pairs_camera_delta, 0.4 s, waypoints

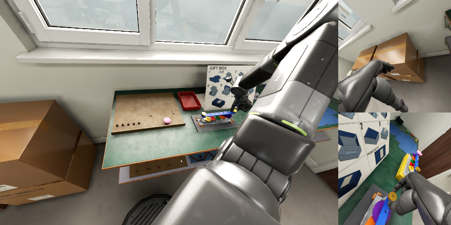R 412 -14 704, -10 67 74, 97 -10 23, 12, tips 15 27 124, 15 64 126, 7 44 65, -10 42 58, -21 41 53. L -476 167 204, -10 68 73, 71 56 -42, 96, tips 15 12 123, 21 -106 124, 4 -106 125, -13 -107 122, -28 -104 102. Base. Head -46 41. Camera 559, 10 -68 -73

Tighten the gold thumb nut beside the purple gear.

R: position x=-1 y=+1 z=+0 rotation rx=-5.5 ry=+32.3 rz=+35.4 grip=-12 thumb thumb_x=+2 thumb_y=+11 thumb_z=-2 index index_x=+1 index_y=-10 index_z=-3 middle middle_x=-1 middle_y=-1 middle_z=+2 ring ring_x=-1 ring_y=+0 ring_z=+1 little little_x=+0 little_y=-1 little_z=+2 | L: position x=+1 y=+0 z=+0 rotation rx=+0.1 ry=+0.0 rz=+0.0 | base forward=+0 left=+0 turn_left=+0.0
